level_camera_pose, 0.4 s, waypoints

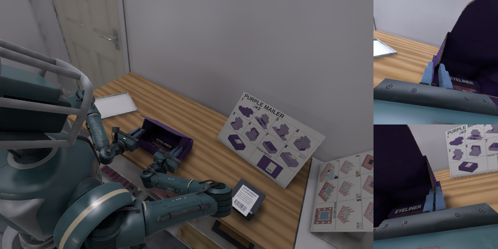R 40 717 600, 54 10 84, 84 2 -55, 2. L -156 716 699, 51 10 85, 86 -3 -51, 16. Base. Camera 821, 7 68 73, 99 -10 0
R510679400554510584584502445002 L461679425551510585586497449016 B500500500

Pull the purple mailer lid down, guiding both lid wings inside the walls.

R510679400554509583584502445005 L452677438560522577577509437050
